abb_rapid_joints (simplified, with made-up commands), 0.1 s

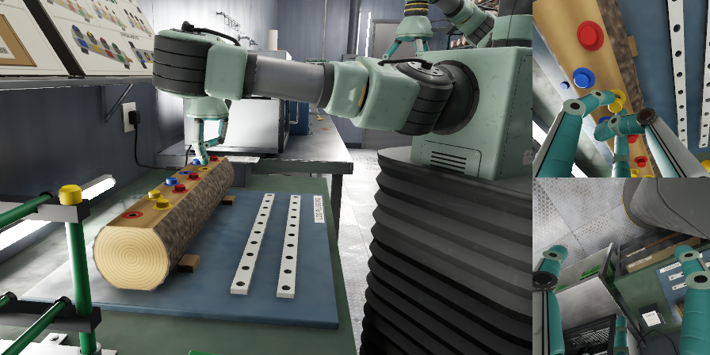R joints 119 31 -72 108 -110 142 122, 362 -123 338, 0 0 -100, 0 100 0, 142, tips 0 -82 147, 71 41 147, -71 41 147. L joints 112 72 -103 105 -121 118 -120, 426 435 142, 0 0 -100, -38 -93 0, 25, tips 0 -26 111, 16 -9 148, -15 -8 147. Torso joints 324. Base. Camera -405 731 331, 85 -46 -26, -47 -88 2
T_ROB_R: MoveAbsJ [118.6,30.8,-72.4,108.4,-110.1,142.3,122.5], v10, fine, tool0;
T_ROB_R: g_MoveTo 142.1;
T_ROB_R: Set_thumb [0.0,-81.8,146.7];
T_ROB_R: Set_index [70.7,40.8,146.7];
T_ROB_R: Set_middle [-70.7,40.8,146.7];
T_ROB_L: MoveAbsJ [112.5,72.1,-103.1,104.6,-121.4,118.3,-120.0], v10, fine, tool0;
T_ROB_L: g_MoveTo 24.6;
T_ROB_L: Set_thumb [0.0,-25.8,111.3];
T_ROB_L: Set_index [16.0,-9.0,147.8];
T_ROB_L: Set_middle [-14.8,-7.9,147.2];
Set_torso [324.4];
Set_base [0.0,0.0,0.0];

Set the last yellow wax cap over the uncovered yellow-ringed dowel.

T_ROB_L: MoveAbsJ [110.6,72.5,-102.9,105.3,-121.2,116.2,-118.6], v80, fine, tool0;
T_ROB_L: g_MoveTo 9.8;
T_ROB_L: Set_thumb [0.0,-25.7,111.6];
T_ROB_L: Set_index [5.3,-7.8,143.7];
T_ROB_L: Set_middle [-5.0,-7.1,143.3];
Set_base [0.1,-0.1,0.0];
